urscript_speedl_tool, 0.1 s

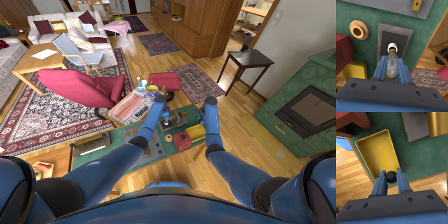R 257 746 478, -7 100 -2, -23 0 97, 26. L -13 750 517, 16 98 6, -37 0 93, 27. Base. Camera 868, 0 79 61, 100 0 0

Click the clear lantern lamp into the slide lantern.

speedl(in_tool([0.000, 0.000, 0.000, 0.00, 0.00, 0.00]), a=5) # right
rq_move(255) # right
speedl(in_tool([0.001, -0.008, 0.036, 0.00, 0.00, 0.00]), a=5) # left
rq_move(255) # left
set_base([0.000, 0.000, 0.00])
